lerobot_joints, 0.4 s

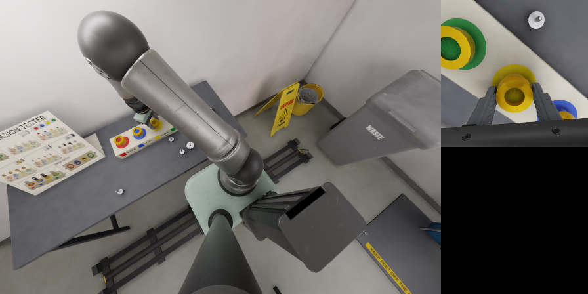R joints -31 41 -10 106 12 35 149, 505 200 85, 0 0 -100, -70 72 0, 47. Torso joints 533. Base. Camera -20 120 754, 31 -20 -93, -53 -85 0
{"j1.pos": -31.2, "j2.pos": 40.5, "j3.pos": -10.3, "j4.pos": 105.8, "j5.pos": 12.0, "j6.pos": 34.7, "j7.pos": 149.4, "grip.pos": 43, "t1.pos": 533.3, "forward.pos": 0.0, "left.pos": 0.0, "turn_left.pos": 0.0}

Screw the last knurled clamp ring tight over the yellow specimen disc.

{"j1.pos": -32.3, "j2.pos": 40.6, "j3.pos": -11.8, "j4.pos": 105.8, "j5.pos": 13.6, "j6.pos": 35.0, "j7.pos": 153.8, "grip.pos": 55, "t1.pos": 533.3, "forward.pos": 0.0, "left.pos": 0.1, "turn_left.pos": 0.0}
